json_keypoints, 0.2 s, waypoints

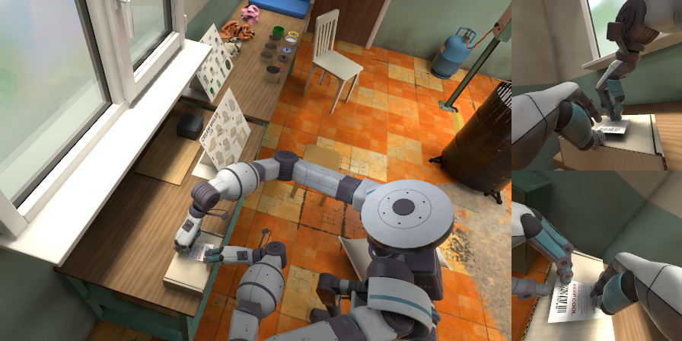R 804 102 100, 0 -1 -100, 36 93 -1, 0, tips 20 52 152, 30 63 154, 6 62 154. L 702 112 113, 70 2 -71, -60 -52 -61, 18, tips 22 -39 154, 30 -77 155, 6 -77 154. Base. Camera 540 637 1328, 8 -64 -77, -95 -28 13
{"right": {"points": [804.4, 102.8, 219.6, 800.8, 92.7, 99.7, 808.1, 111.4, 99.5], "thumb": [19.6, 51.5, 152.3], "index": [29.5, 63.3, 154.1], "middle": [5.8, 62.3, 153.8]}, "left": {"points": [617.9, 109.2, 198.5, 690.9, 101.8, 101.6, 713.7, 121.8, 124.8], "thumb": [21.6, -38.6, 153.6], "index": [30.0, -77.1, 154.6], "middle": [5.6, -77.2, 154.3]}, "base": [0.0, 0.0, 0.000]}

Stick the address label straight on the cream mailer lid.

{"right": {"points": [805.6, 102.6, 211.1, 801.9, 92.0, 91.2, 809.4, 111.1, 91.0], "thumb": [22.6, 61.1, 149.5], "index": [29.1, 56.5, 151.4], "middle": [6.1, 60.0, 153.2]}, "left": {"points": [615.2, 108.9, 197.7, 687.8, 101.5, 100.5, 711.0, 121.9, 124.1], "thumb": [21.4, -38.7, 153.6], "index": [30.0, -77.3, 154.7], "middle": [5.7, -78.2, 154.5]}}
